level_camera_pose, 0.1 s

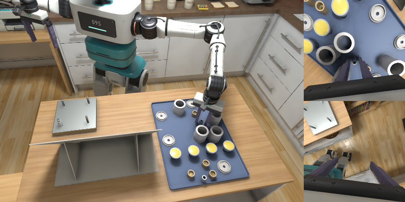R -529 604 916, 0 100 0, -94 0 35, 128. L 283 806 580, 1 100 0, -90 0 43, 34. Base. Camera 837, 3 75 66, 100 -5 0
R368651479500600500406500535128 L571702395501600500410500543034 B500500500

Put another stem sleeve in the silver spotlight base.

L571701395501600500410501543008
